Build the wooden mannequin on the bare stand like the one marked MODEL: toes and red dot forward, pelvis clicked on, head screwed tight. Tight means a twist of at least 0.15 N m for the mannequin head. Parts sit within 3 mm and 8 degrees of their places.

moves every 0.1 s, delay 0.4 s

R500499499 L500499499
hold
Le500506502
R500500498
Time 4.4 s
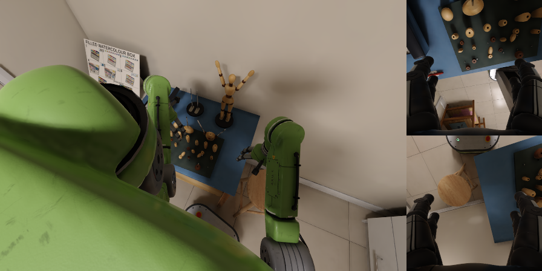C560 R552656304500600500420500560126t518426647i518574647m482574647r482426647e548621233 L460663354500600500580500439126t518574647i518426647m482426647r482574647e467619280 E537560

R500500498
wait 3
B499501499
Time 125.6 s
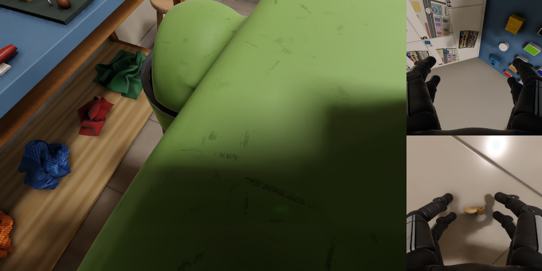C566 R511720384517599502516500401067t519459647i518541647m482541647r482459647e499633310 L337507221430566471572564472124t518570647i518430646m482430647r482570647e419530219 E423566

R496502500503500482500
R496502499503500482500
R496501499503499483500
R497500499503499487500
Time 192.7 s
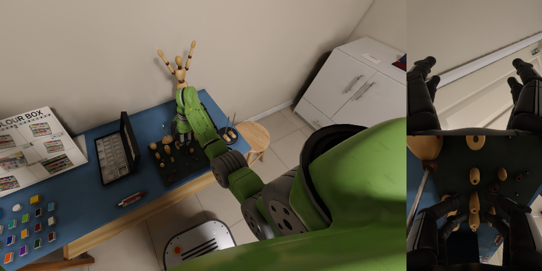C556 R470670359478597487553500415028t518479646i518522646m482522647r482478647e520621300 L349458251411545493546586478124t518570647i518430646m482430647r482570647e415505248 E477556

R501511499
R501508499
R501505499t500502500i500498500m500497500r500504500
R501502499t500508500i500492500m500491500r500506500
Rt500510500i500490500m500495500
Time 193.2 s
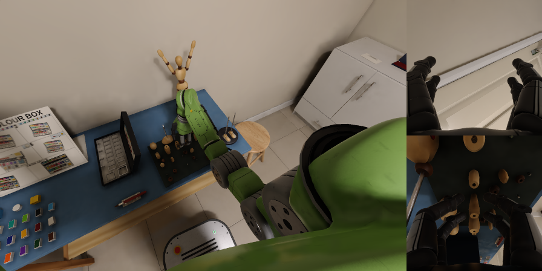C556 R470674359478597486553499415030t518477646i518523646m482523647r482477647e520622300 L349458251411546493546586478124t518570647i518430646m482430647r482570647e416505248 E477556

Rt500505500i500496500m500495500r500506500
R501499500t500504500i500496500m500495500r500506500
Rt500502499i500496499m500493498r500506498
Rt500506497i500490496m500488495r500511495
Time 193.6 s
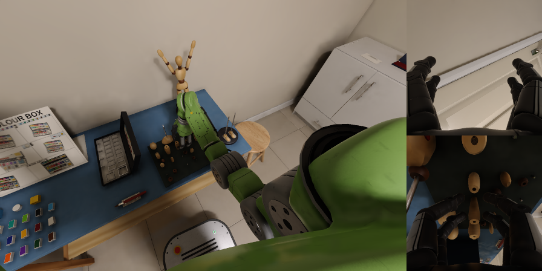C556 R470677359478597486553499415026t518479646i518521646m482521647r482479647e520623300 L349458251411546493546586478124t518570647i518430646m482430647r482570647e416505248 E477556

Rt500509495i500486493m500483492r500517492
R501499499i500488495m500483493
R501495499t500505498i500493497
R502490500t500501500i500499500m500488495r500513495
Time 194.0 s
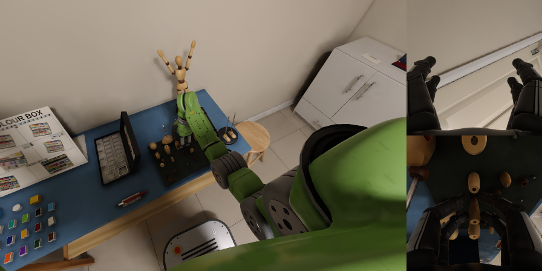C556 R470677359478597486553499415012t518486646i518514646m482517647r482483648e520623300 L349458251411546493546586478124t518570647i518430646m482430647r482570647e416505248 E477556

R504481501t500495503i500507503m500496499r500505499
R510473502
R524465505500504500500t500498501i500503502m500493498r500507498
R540462509500509500500t500505498i500494498m500486495r500514495 L502499499
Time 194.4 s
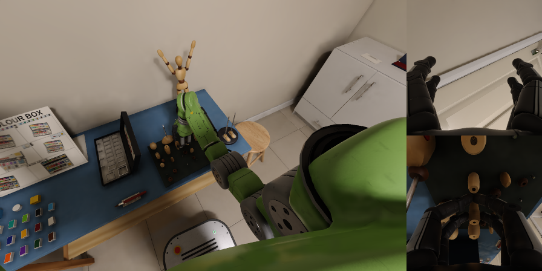C556 R470676359478597486553499415000t518492643i518505642m482515646r482484646e520623300 L349458251411546493546586478124t518570647i518430646m482430647r482570647e416505248 E477556

R552461512500515500500t500508496i500490495m500483493r500517492
R557463512499519500500t500506497m500483493r500517493
R559463512499520499500i500495497
R558462512499520499500t500497502i500504502m500493498r500507498
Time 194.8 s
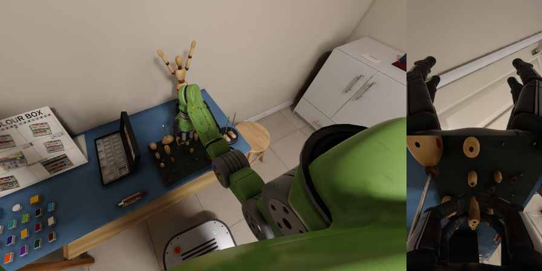C556 R475666360478597487551500414006t518488645i518510645m482516647r482483647e522619300 L349458251411546493546586478124t518570647i518430646m482430647r482570647e416505248 E477556

R555460512499521499500t500495502i500507503m500495499r500504499
R554459512499521499500
R555460514499521499500t500501499i500499499m500489496r500511496
R556463516500521500500t500507497i500490496m500483493r500517493e519463506 Le501500501
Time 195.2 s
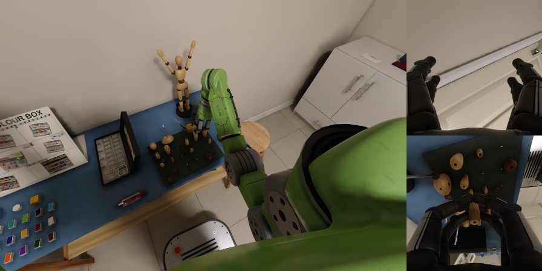C556 R496650365475596493529501404000t518493643i518505642m482516646r482484646e531614299 L349458251411545493546586478124t518570647i518430646m482430647r482570647e415505248 E477556

R556472518500519500500i500489495e519471510
R552483518500517499500i500493497m500483493
R539496514500513499500t500501500i500499500m500487495r500512495
R524501509500508499500t500495502i500507502m500495498r500504498
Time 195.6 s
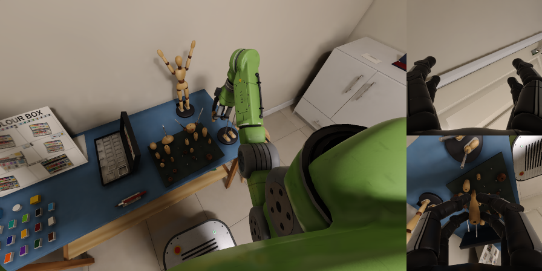C556 R518634371474597500499500400006t518488645i518511645m482516647r482483647e539604300 L349458251411545493546586478124t518570647i518430646m482430647r482570647e415505248 E477556

R511502503
Rt500498501i500503501m500493497r500508497
Rt500504498i500494498m500487495r500514495
Rt500507497i500490496m500483493r500518493
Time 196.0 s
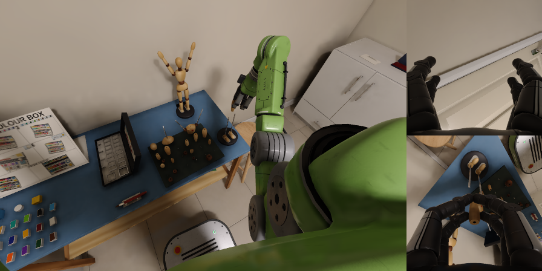C556 R538628378474596506476500403000t518492643i518505643m482515646r482484646e546597304 L349460251411545493546586478124t518570647i518430646m482430647r482570647e415507248 E477556

R500500499i500491496
hold
Rt500496502i500505502m500494498r500506498
Rt500495502i500507503m500496499r500505499
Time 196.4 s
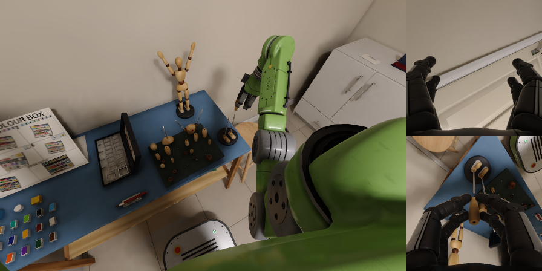C556 R541629379475597506473499404004t518490645i518509644m482515646r482483646e547598305 L349460251411545493546586478124t518570647i518430646m482430647r482570647e415507248 E477556

hold
R501505498t500501500i500501500m500491497r500509497
R503513498499500500500t500506497i500492496m500485494r500515494
R503515498t500508497i500489495m500483493r500517493
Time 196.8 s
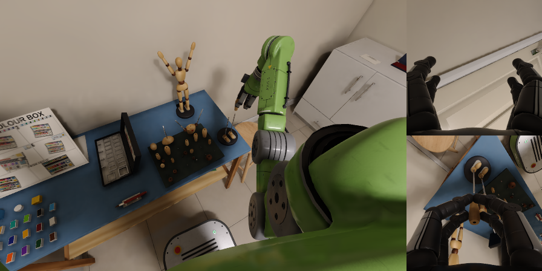C556 R541629379475597506473500404000t518492644i518505642m482515646r482484646e547598305 L349460251411545493546586478124t518570647i518430646m482430647r482570647e415507248 E477556

R501511499
R499507500t500502499i500496499m500485494r500516494
R498507500t500495502i500506503m500495499r500505499
R499508499
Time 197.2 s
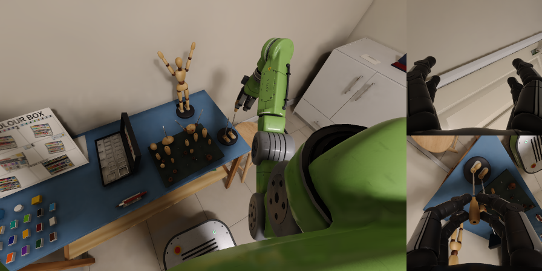C556 R542631379475597506473499404003t518490644i518509644m482516646r482484646e547600305 L349460251411545493546586478124t518570647i518430646m482430647r482570647e416507248 E477556

R500513498m500495498r500505498
R501521499t500503499i500496498m500488495r500512495
R501531499t500507497i500490495m500483493r500517493
R500537499t500507497r500517493
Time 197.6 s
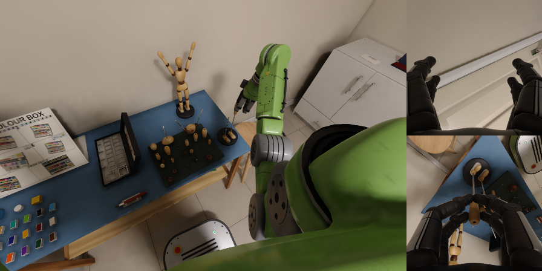C556 R541635379475597505473499404000t518492644i518506643m482516646r482484646e547603305 L349460251411545493546586478124t518570647i518430646m482430647r482570647e415507248 E477556

R500540499
R500540499t500499500i500501501m500490496r500511496
R500540499t500495502i500507503m500496499r500505499
R500537499
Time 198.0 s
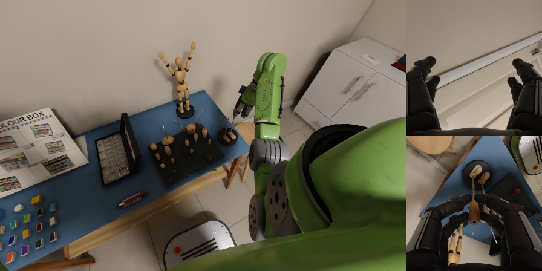C556 R541644379475597505473498404000t518491644i518506643m482516646r482484646e547609304 L349460251411545493546586478124t518570647i518430646m482430647r482570647e415507248 E477556

R501534499t500499500i500502500m500491497r500509497
R501526499t500506498i500493497m500485494r500515494
R500517499t500508497i500490496m500483493r500517493
R500507499t500506498
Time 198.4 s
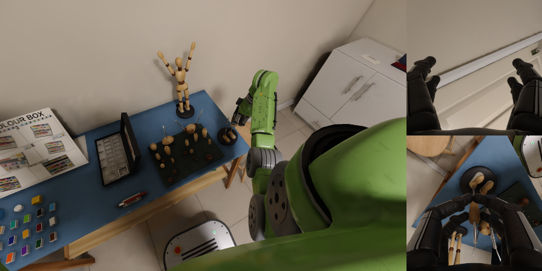C556 R541661379475597505473498404000t518491644i518506643m482516646r482484646e546618302 L349460251411545493546586478124t518570647i518430646m482430647r482570647e415507248 E477556

R500502499t500502499i500496498m500484494r500516494
Rt500495501i500506502m500495498r500505498
Rt500495502m500495499r500504499
hold
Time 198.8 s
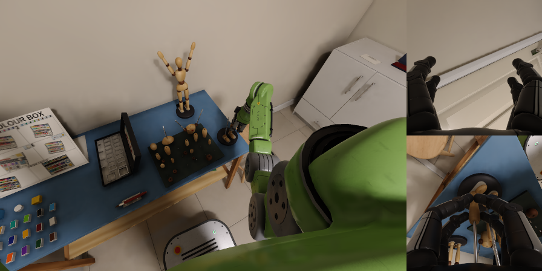C556 R541672379475597505473498404000t518493644i518506643m482516646r482484646e546623300 L349460251411545493546586478124t518570647i518430646m482430647r482570647e415507248 E477556

Rt500497501i500505502m500497499r500504499
Rt500494501i500507502m500501500r500499500
Rt500491501i500510502m500505500r500496500
Rt500492501i500509501m500506500r500495500
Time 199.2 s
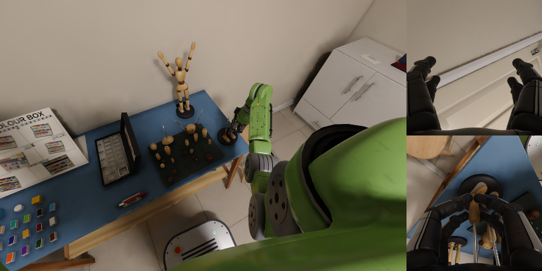C556 R541673379475597506473499404003t518489644i518509644m482516646r482483646e546623300 L349460251411545493546586478124t518570647i518430646m482430647r482570647e415507248 E477556

Rr500495500
Rt500498500r500497500
Rm500501500r500499500
hold
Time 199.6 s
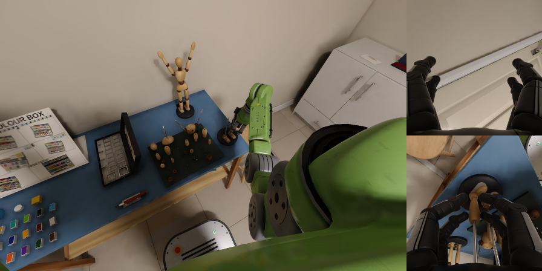C556 R541673379475597506473499404020t518481646i518517646m482519647r482481647e546623300 L349460251411545493546586478124t518570647i518430646m482430647r482570647e415507248 E477556

R501490499
R501478499
R500466499
R500459499
R500455499
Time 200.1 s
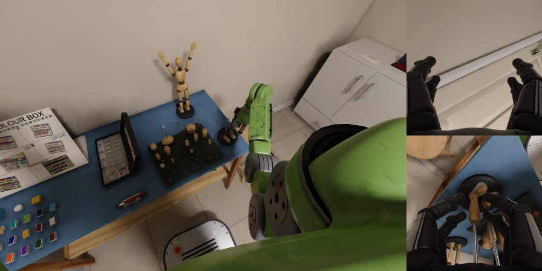C556 R541673379475597506473499404028t518478646i518522646m482522647r482478647e546623300 L349460251411545493546586478124t518570647i518430646m482430647r482570647e415507248 E477556

R500454499t500501500m500499500r500501500
R504458494499502500500i500499500m500498500r500502500
R510464486499505500500t500505499i500493498m500492498r500508498
R516489475498513498500t500502500i500497500m500497500r500503500
